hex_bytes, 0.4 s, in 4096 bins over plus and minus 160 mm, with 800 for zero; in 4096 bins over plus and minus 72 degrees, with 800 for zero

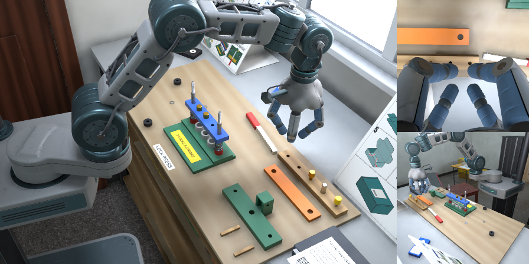R 224 687 789, -1 100 0, 29 0 96, 26, tips 0 -23 157, 23 0 158, 0 22 158, -23 0 158. Base. Camera 826, -1 66 75, 100 2 0

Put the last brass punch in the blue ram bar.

5546189837FF7FB7F0D5E800800800800800800800800800800800800800800800
